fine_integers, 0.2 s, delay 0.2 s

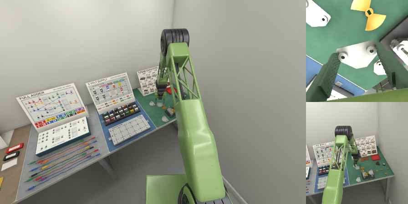R 867 104 95, 0 0 -100, -8 -100 0, 68. Base. Head -1 44. Camera 22 193 919, 72 -1 -69, -2 -100 0
86712,10420,9536,-31371,1248,-56,6815,0,0,0,-201,7598

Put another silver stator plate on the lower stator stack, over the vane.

85287,8104,11196,-30323,-8406,-33,6042,2,-3,0,-227,7604
